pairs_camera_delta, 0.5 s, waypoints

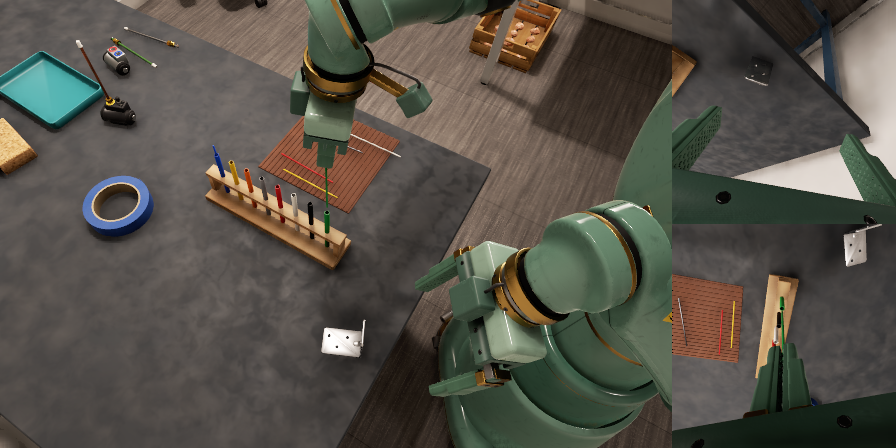R -12 -86 584, -10 50 86, -14 85 -51, 2. L 111 123 526, -49 47 74, 4 85 -52, 110. Camera 705, 1 -52 -86

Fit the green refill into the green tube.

R: position x=+0 y=+6 z=+10 grip=-2 | L: position x=+0 y=+0 z=+0
